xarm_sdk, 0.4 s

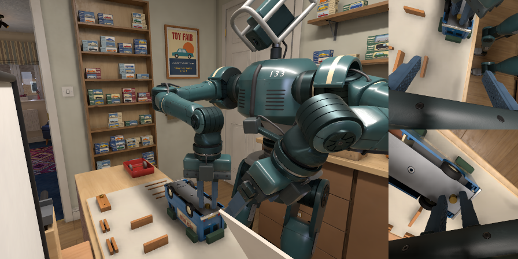R 430 68 96, 0 0 -100, -67 74 -1, 21. L 447 211 163, -7 -56 -82, -99 13 0, 100. Base. Camera 773 432 390, -63 -75 -21, -76 64 -2
right.set_servo_cartesian([430.3, 68.2, 96.2, -179.7, 0.0, -138.1])
right.set_gripper_position(159)
left.set_servo_cartesian([447.2, 211.4, 163.3, -179.9, -34.7, -97.6])
left.set_gripper_position(771)
base.move(0.0, 0.0, 0.0)

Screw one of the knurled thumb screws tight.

right.set_servo_cartesian([430.7, 68.2, 96.3, -179.6, -0.5, -135.8])
right.set_gripper_position(0)
base.move(-0.1, -0.2, 0.0)
